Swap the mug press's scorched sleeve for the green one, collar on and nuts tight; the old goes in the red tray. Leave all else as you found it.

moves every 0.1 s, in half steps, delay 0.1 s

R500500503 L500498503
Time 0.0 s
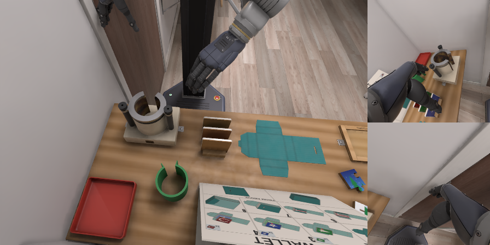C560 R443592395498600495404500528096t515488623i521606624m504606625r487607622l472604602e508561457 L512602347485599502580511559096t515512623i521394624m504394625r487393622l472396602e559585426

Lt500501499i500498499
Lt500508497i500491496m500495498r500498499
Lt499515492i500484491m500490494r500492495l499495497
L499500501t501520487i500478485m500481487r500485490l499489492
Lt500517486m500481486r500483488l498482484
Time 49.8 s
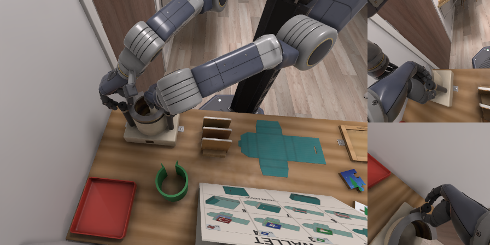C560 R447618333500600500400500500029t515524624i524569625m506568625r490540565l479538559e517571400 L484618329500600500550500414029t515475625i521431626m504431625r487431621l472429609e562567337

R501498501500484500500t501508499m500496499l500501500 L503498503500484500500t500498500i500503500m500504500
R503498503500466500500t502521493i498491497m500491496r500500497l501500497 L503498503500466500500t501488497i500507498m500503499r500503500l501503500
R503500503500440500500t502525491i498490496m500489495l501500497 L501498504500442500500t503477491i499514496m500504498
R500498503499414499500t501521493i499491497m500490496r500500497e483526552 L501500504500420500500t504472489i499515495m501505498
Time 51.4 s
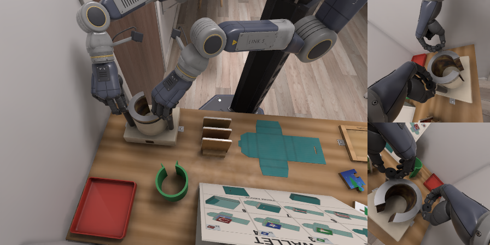C560 R447618333500600500511500401022t515528624i524565625m507565625r490541557l478541551e492570417 L483618330500600500587500550023t515471624i521434625m504434625r487438621l473436609e582582359

Rt499509498i499496499m499495498 Lt501492498
Lt502490497i499504499m500501500
Rt499507498i499497499m500495498 Lt502489497i499505499
Rt499506498 Lt502489497
Lt502489497
Rt499507498
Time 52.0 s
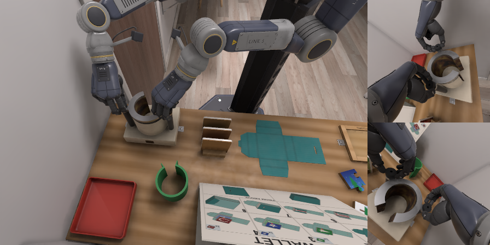C560 R447618333500600500510500401022t515528624i523565625m506565625r490543556l478541551e492570417 L483618330500600500587500550022t516471624i521434625m504434625r487438621l473436609e582582359

R500496503500502500500 L501500499500502500500t501492498i500504499
R501496501500518500500t500503500i500499500m500498500 L501500499500518500500t500497500i500502500
R501498501500538500500t500499500i500501500m500501500 L501500499500536500500t500501500i500499500m500499500r500499500l500499500
R501498501501562501500t500498500i500502500m500502500 L503500500500558500500t500502500i500498500m500497500r500498500l500498500
R503500500501582501500t500497500i500503500m500502500e554528508 L504500502500578500500t499502500i500497500m500496500r500496500l500496500
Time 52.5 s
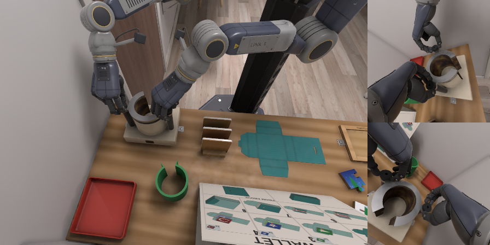C560 R447618334500600500489500401024t515528624i524567625m507567626r490543556l478542551e497574419 L483618330500600500595500532024t517472624i521434626m504434625r487437621l473435609e582582357

R504498499500594500500e568524485 L503500500500588500500m500498500r500497500l500497500
R501498499500602500500m500501500e574514462 L503498500501594501500
R501500499501606501500m500501500r500499502l500499502e570498443 L504498499501598501500t499502500i500499500r500496500l500496500
R503500500501604501500t500499500r500498506l501498505e550484437 L503498497501598501500l500496500
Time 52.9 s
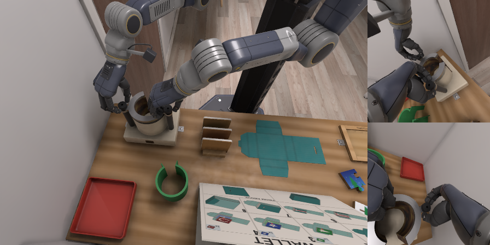C560 R447617333501600500425501434028t515525624i524569625m507569626r490543556l478541551e512577413 L484618330500600499594500466028t516474624i521431626m504431624r487434621l473432609e574578348

R504500499501594501500l500499504 L503496500503590500500m500500501
R503500500503580500500r500500504l500500503 L503496500501578499500m500499501
R504498502501556501500r500500503l500500503 L501496501500554500500t500501500l500499500
R504498502501526501500l500500502 L501496501501524501500
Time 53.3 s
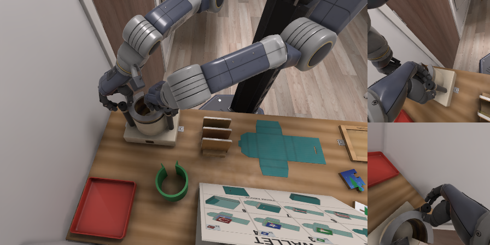C560 R447618333501600500401501489029t515525624i524569625m507569626r490541562l478540556e515573404 L484618329500600500559500419030t515475624i521431626m504431625r487431621l472428609e564570339

Rr500500502 Lr500499500
Rr500500502l501500501
Ri500501500
hold
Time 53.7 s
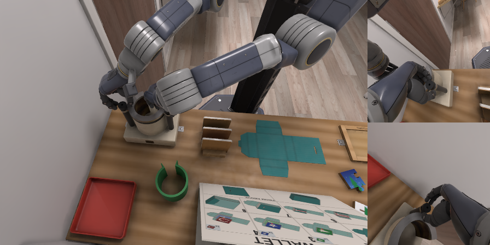C560 R447617333500600500400500500030t515524624i524569625m507569626r490541565l478540558e515572401 L484618329500600500550500413031t515476624i521431626m504430625r487430621l472428609e562567338

Rl500499501 L501500501
hold
R501500501
hold
hold
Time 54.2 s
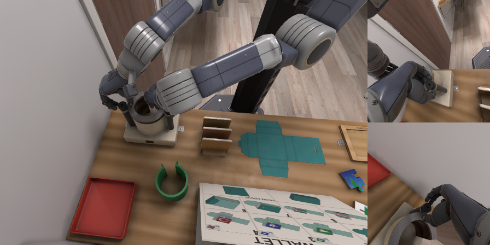C560 R447618333500600500400500500030t515524624i524570625m507569626r490541566l478539559e515572401 L484618329500600500550500413031t515476624i521431626m504430625r487430621l472428609e562567338

hold
R501498501500498500500t500504500i500496500m500496500 L501498501500498500500t500499500i500502500m500501500r500505500l500504500
R501498501500494500500 L501498501500494500500t501487497i500508498m500504499
R501498501500478500500t500501500i499500500m500499499 L503500503500478500500t500497500i500504500m500504500r500502500l500503500
R501498504500458500500t501509498i499497499m500496498r500500499l501500499 L503500503500458500500t501489498i500506499m500503499r500504500l500505500
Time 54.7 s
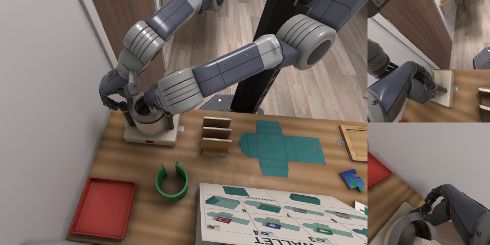C560 R447618333500600500400500495025t515526624i524567625m507566626r490541566l478539559e515572402 L484618329500600500554500416024t515471624i521434625m504433625r487434621l472431609e563568338

R501498504499432499500t502519495i499493498m499492497r500500497l501501497 L500498503499436499500t503478492i499513496m500505498l500504500
R500498503499408499500t503528490i499487496m499487495e477524557 L500500503499416499500t504473489i499515494m500506497
R500498503499398501500t502528489i499488496m499487495r500500497e448516562 L500500503499406501500t503482494i499511497m500504499
R500498500497394500500t501525490r500500497l501500498e430502557 L498498504499404501500t502481494i499514496m500506498r500502500l500502500
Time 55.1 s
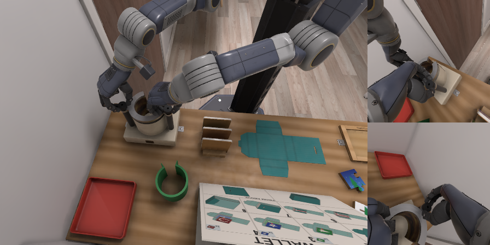C560 R447618333500600501425501434019t517531624i523565624m506564624r490541563l479540556e510577415 L484618330500600500593500464020t515468623i521434625m504434624r487437621l472435609e576578349

R500498500499398499500t500522492i499489497m500489496l500500498e422488540 L497498503500408500500t502480493i499515496m501507498
R501498501499404499500t499518494i499491498m500491497r500500497l500500498 L496500501500412500500t502483495i499512497m501506499
R501498501499412499500t498515496i499493499m501493498r500501497l500500498 L497500500500420500500t502487496i500510498m501503499
R501498501499426499500t498511497i499495499m501494498l500501498 L500498500499430501500t501490497i500507498
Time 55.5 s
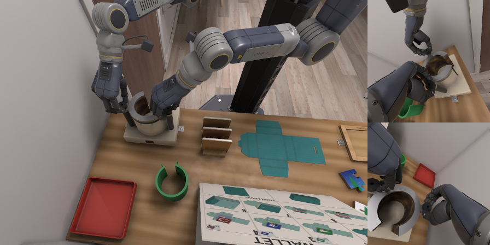C560 R447618334499600501481501402019t517530624i524565625m506564625r490541560l479540554e499575420 L483618330500600501597500523020t515470624i521435625m504435625r487439621l472437609e582582356

R501496501499452499500t498508498i499497499m501495499r500501497l500501498 L500498500497452500500t501493498i500505498m500501499
R501498501499480499500t498504499i500499500m500497499l500501498 L500500500499480499500t501495499i499504499
Rt498502500i499500500m500498500r500501499l500501500 Lt501496499i499503499m499500500
Rm500498499r500500501l501500501 Lt502491498i499504499
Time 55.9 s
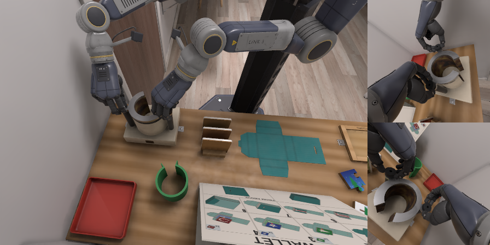C560 R447618333500600500510500401022t516529624i524566625m506565625r490542557l478541552e492570417 L483618330500600500587500550022t515472624i521435625m504435625r487439621l472437609e582582359

R501498501500500500500t498502499r500500503l501499502 L501500499500500500500
Rt499501499i500499500m500498499l501499502 Lt501492498m501501500
R501498501500504500500m500499500 L503498500500504500500t501494499i500503499
R501498501500520500500t500500501i500499500r500500499l500501499 L503498500500520500500t500498500i500501500m500501500
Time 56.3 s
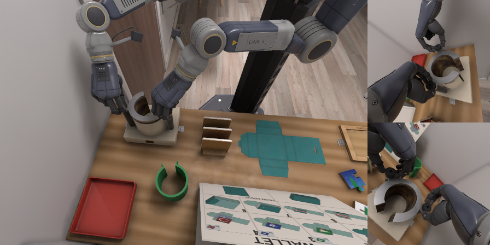C560 R447618334500600500509500400023t515528624i523567626m507566625r490542560l479540554e492570417 L483618330500600500587500549022t516471624i521434625m504435625r487439621l472437609e582582359

R503500500500542500500t500499501i500501500m500501500 L503500500500542500500t500501500i500499500m499499500r500499500l500499500
R504500499501572501500t501498501i500502500m500502500r500500498e555528506 L503500500500568500500t499502500i500498500m499497500r500497500l500497500
R504498499501594501500t501497500i500504500m500504500e580530489 L503500500500586500500t499503500i500497500m500496500
R501498499500602500500i500502500e586520469 L503498500500594500500i500498500m500498500
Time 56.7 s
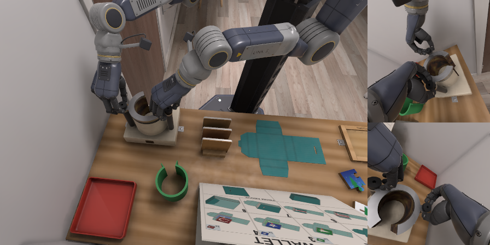C560 R447618333500600501468501405026t515527625i523568626m507567626r490542558l478541553e499575419 L483618330500600500599500512026t516473624i521433625m503433625r487437621l472435609e582582356

R500500500501606501500t500497500r500500502l500499502e581506452 L503498500500598500500m500499500r500498500l500498500
R503500500501604501500t500499500r500499504l500500503e564490443 L503498500501596501500r500494500l500494500
R504498499501598501500l500498505 L503498500503590500500t500501500m500499500
R503498500501588501500 L503498500501582499500i500499500m501499500
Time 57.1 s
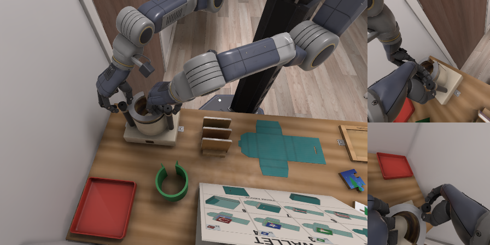C560 R447618333501600500407501464031t515524625i523570626m507570626r490541561l478540556e517575407 L484618329500600500577500436029t515475624i521431625m503431625r487431621l472430609e570574343

R501498501501574501500r500500502 L503496500500572500500
R501498501501546501500r500500502l501500502 L503496503501546501500
hold
Rr500500502
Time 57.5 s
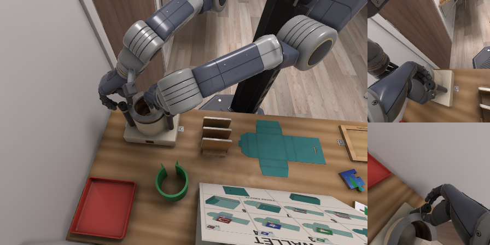C560 R447618333500600500400500500031t515524625i523570626m507570626r490540563l479539559e517571401 L484618329500600500550501413030t515476624i521430625m504431625r487430621l472428609e563567337

Rr500500502l500500501
hold
hold
Rt500503500i500499500m500499500r500500501 Lt500499500i500502500m500501500r500504500l500504500
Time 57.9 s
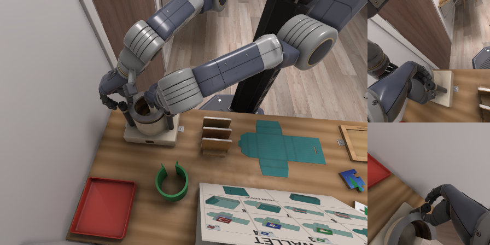C560 R447618333500600500400500500031t515524625i523570626m507570626r490540565l479539560e517571401 L484618329500600500550500414030t515476624i521430625m504431625r487430621l472428609e563568337

R501498501500494500500t501513497i500494499m500494498r500500499l500500499 L501500501500494500500t501487497i500507499m500503499
R503498503500478500500t500504500i500496500m500496500r500500501l501500500 L501498501500478500500t500497500i500503500m500503500r500502500
R503498503500458500500t501512497i500495499m500495499r500500499l500500499 L503498503499458499500t501488497i500506498m500503499r500503500l500503500
R500498503500432500500t501520493i499492497m499493497r500500497l500500497 L501498504499436499500t503474490i499514495m500506498
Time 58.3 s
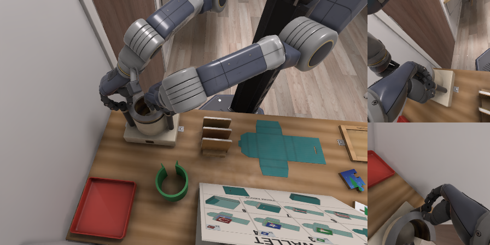C560 R447618333500600500401500487023t516528625i523566625m507566625r490540565l479539559e517572402 L484618329500600500560500420024t515472624i521433625m504433625r487433621l472432609e564569339

R500498503500408500500t500516495i499494498m499495497l501500497e477524554 L500500503500416500500t504464484i499520493m500509497
R499496501499398501500m500494498r500500497e448518562 L497498503499406501500t504468486i499518494m500509497
R499496501497394500500i499493499m500493498r500500497l501501498e429506555 L496498501499404501500i499519494m500510497r500502500l501502500
R499496501496396498500t499515496l500500498e416490542 L496498501499406501500t503473489i499518495
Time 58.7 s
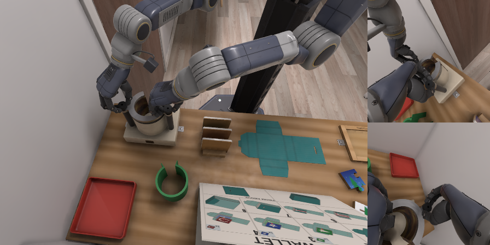C560 R447618333500600501440501420020t516530624i523565625m506566625r491540562l479539556e508577416 L484618330500600500598500482019t516468623i521434625m504433624r487436621l472435609e579580351

R499496501499400499500t499513496m500493498r500500497l500500498e416474524 L496498498500408500500t502478491i499514496m501508497
R500498503499412499500t499512497i500495499m500495499r500500497l500500498 L497498497500418500500t501483494i499510497m501505498
R499496501499426499500t498508498i500497499m500497499l500501498 L497498497497430500500t500488496i499507498m501503499
R500496500497452500500t498505499i500498499m500498499r499501498l500501498 L500498497497454500500t500492498i499505499m500502500
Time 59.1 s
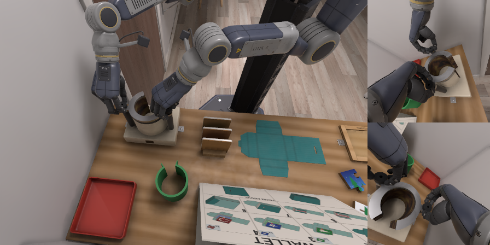C560 R447618334500600501502501400021t516530624i524565625m506566625r491540558l479540553e493571418 L483618330500600500590500543020t516469623i521435625m504434625r487437621l473436609e582582358

Rt498504499i500499499 L500498497t500494499i499503499
Rt498503499m500499500r499502500l500501500 Lt501494499
R501496501r500501502l500500501 Lt501494498i500502499m500501499
Rt498505499i499498500m500498499l500500502 L501500499500500500500t501494499
Rt498507498i499496499m500496498r500500501l500500501
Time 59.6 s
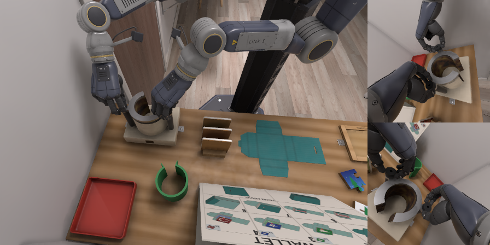C560 R447618334500600500510500401022t516529624i524566625m506566625r490542558l478541553e492570417 L483618330499600500587501550022t515471624i521435625m504434625r487437621l473436609e582582358

Rt499508498r500500499l500500499 Lt501491498i499503500m500501500
R500498500500512500500t499503499i500498499m500498499r500500499l500500499 L501500499499514499500t500496499i500501500
R500498500500532500500t500499500i500501500m500501501 L501500499499534499500t500501500i500499500m500499500
R501498499501560501500t500498500i500502500m500502501 L503500500500558497500t500502500i500498500m500498500r500498500l500498500
